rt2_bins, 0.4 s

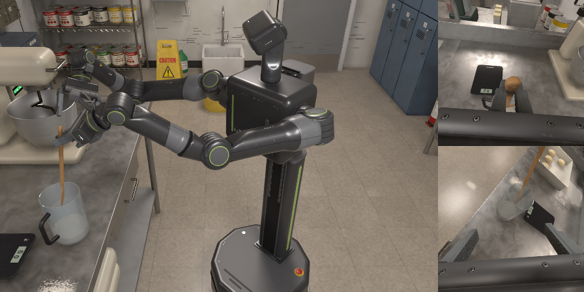R 598 -392 318, 51 52 -68, 85 -19 49, 110. L 739 -190 382, 56 -66 -50, -74 -67 5, 11. Camera 1003 675 915, -59 -58 -57, -70 71 0

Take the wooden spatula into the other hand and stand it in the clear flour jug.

0 128 128 128 128 128 128 0 128 129 61 129 129 127 255
